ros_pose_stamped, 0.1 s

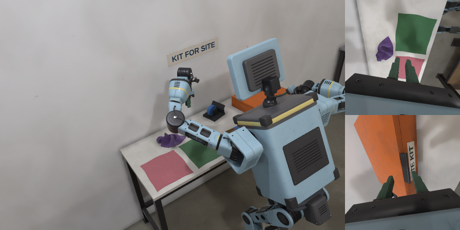R 415 -472 122, 69 15 -71, -69 -14 -71, 47. L 531 240 326, -1 1 -100, -99 10 1, 16. Base. Camera -686 904 1213, 75 -34 -56, -49 -86 -13
right_pose: {position: {x: 0.4154, y: -0.4721, z: 0.1215}, orientation: {x: -0.718, y: 0.582, z: -0.240, w: 0.299}}
right_gripper: {position: 0.0471}
left_pose: {position: {x: 0.5305, y: 0.2401, z: 0.3262}, orientation: {x: -0.671, y: 0.742, z: 0.008, w: 0.001}}
left_gripper: {position: 0.0164}
base: {forward: 0.0000, left: 0.0000, turn_left: 0.000}

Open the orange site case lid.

right_pose: {position: {x: 0.4197, y: -0.4714, z: 0.1176}, orientation: {x: -0.718, y: 0.582, z: -0.239, w: 0.298}}
left_pose: {position: {x: 0.5306, y: 0.2401, z: 0.3261}, orientation: {x: -0.671, y: 0.742, z: 0.008, w: 0.001}}
